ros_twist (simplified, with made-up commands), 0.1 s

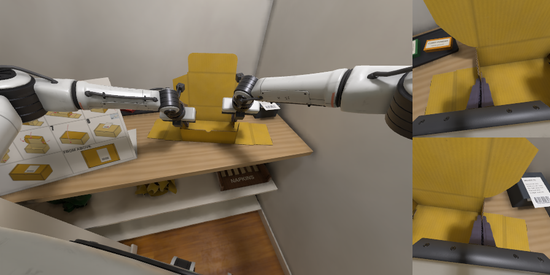R 680 4 904, 56 7 -82, 13 -99 0, 2. L 626 227 875, 58 8 -81, 14 -99 0, 3. Base. Head 13 45. Camera 146 17 1297, 69 16 -71, 22 -98 0

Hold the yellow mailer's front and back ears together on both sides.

right_twist: {linear: {x: 0.000, y: 0.000, z: 0.000}, angular: {x: 0.00, y: 0.00, z: 0.00}}
right_gripper: {position: 0.001}
left_twist: {linear: {x: 0.000, y: 0.000, z: 0.000}, angular: {x: 0.00, y: 0.00, z: 0.00}}
left_gripper: {position: 0.004}
cmd_vel: {linear: {x: 0.000, y: 0.000}, angular: {z: 0.00}}
head: {pan: 0.00, tilt: 0.00}
